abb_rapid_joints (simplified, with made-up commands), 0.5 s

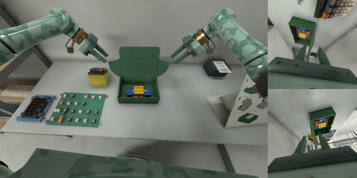R joints 81 27 -59 55 136 -109 -36, 604 -156 219, -8 60 -79, -99 -10 2, 41. L joints 91 47 -84 77 143 -83 -37, 570 207 222, 4 -62 -78, 100 10 -2, 39. Torso joints 333. Base. Head 6 54. Camera 140 7 559, 58 6 -81, 11 -99 0
T_ROB_R: MoveAbsJ [81.0,27.4,-59.3,55.2,135.8,-108.7,-35.9], v10, fine, tool0;
T_ROB_R: g_MoveTo 41.0;
T_ROB_L: MoveAbsJ [90.6,47.2,-84.5,76.7,142.8,-82.8,-37.2], v10, fine, tool0;
T_ROB_L: g_MoveTo 39.1;
Set_torso [333.0];
Set_base [0.0,0.0,0.0];
Set_head [6.0,54.1];

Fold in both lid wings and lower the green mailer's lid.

T_ROB_R: MoveAbsJ [77.6,24.7,-59.3,55.6,130.9,-103.6,-37.7], v100, fine, tool0;
T_ROB_R: g_MoveTo 25.8;
T_ROB_L: MoveAbsJ [86.8,44.3,-84.4,76.8,138.2,-77.3,-38.4], v100, fine, tool0;
T_ROB_L: g_MoveTo 26.1;
Set_base [0.2,0.0,0.0];
